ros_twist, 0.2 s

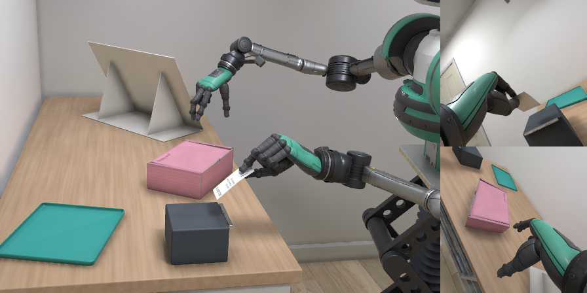R 571 -292 988, 5 5 -100, 69 72 7, 96, tips 18 -11 123, 24 107 124, 6 107 125, -10 40 67, -21 39 60. L 462 250 1028, 85 25 -47, -46 -11 -88, 0, tips 15 -40 123, 17 -52 125, 6 -45 66, -10 -42 58, -21 -40 53. Base. Camera 472 1246 1403, 4 -95 -31, -100 -6 5

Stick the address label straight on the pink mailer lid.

right_twist: {linear: {x: 0.000, y: 0.000, z: 0.000}, angular: {x: 0.00, y: 0.00, z: 0.00}}
right_gripper: {position: 0.074}
right_thumb: {thumb_x: 0.236, thumb_y: 0.306, thumb_z: -0.112}
right_index: {index_x: 0.010, index_y: 0.125, index_z: -0.087}
right_middle: {middle_x: -0.005, middle_y: 0.148, middle_z: -0.051}
right_ring: {ring_x: -0.015, ring_y: 0.135, ring_z: 0.236}
right_little: {little_x: -0.020, little_y: 0.036, little_z: 0.144}
left_twist: {linear: {x: 0.001, y: 0.000, z: -0.002}, angular: {x: 0.00, y: 0.00, z: 0.00}}
left_gripper: {position: 0.000}
left_thumb: {thumb_x: 0.000, thumb_y: 0.000, thumb_z: 0.000}
left_index: {index_x: 0.000, index_y: 0.000, index_z: 0.000}
left_middle: {middle_x: 0.000, middle_y: 0.000, middle_z: 0.000}
left_ring: {ring_x: 0.000, ring_y: 0.000, ring_z: 0.000}
left_little: {little_x: 0.000, little_y: 0.000, little_z: 0.000}
cmd_vel: {linear: {x: 0.000, y: 0.000}, angular: {z: 0.00}}
